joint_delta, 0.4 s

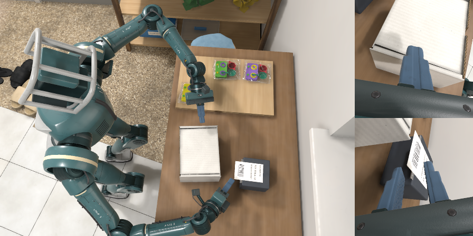R joints 41 42 -29 78 -76 53 -147, 624 -224 100, 54 77 -34, 19 28 94, 28. L joints 96 43 -102 98 -49 35 -46, 510 29 149, 15 -81 -57, -98 -19 1, 0. Torso joints 294. Base. Camera 471 -474 1319, -5 40 -92, 100 5 -3

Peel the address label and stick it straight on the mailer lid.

R503493495494496498499500 B500500500
